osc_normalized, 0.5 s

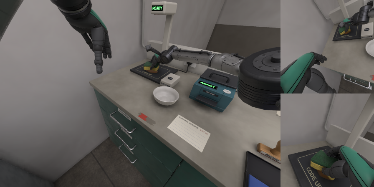R 847 -114 60, 36 30 -88, 93 -20 31, 44, tips 16 38 126, 21 98 125, 4 97 125, -13 97 121, -27 96 107. L 524 92 223, 0 0 -100, -100 0 0, 96, tips 15 12 123, 21 -106 124, 4 -106 125, -13 -107 122, -28 -104 102. Camera 206 -4 344, 78 -4 -62, -5 -100 1

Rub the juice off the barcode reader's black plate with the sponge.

[0.029, -0.014, -0.086, 0.004, 0.002, -0.050, 0.39, 0.000, 0.000, 0.000, 0.000, 0.000, 0.000, 0.000, 0.000, 0.000, 0.000, 0.000, 0.000, 0.000, 0.000, 0.000, 0.000, 0.000, 0.000, 0.000, 0.000, 0.000, -1.00, 0.000, 0.000, 0.000, 0.000, 0.000, 0.000, 0.000, 0.000, 0.000, 0.000, 0.000, 0.000, 0.000, 0.000, 0.000]
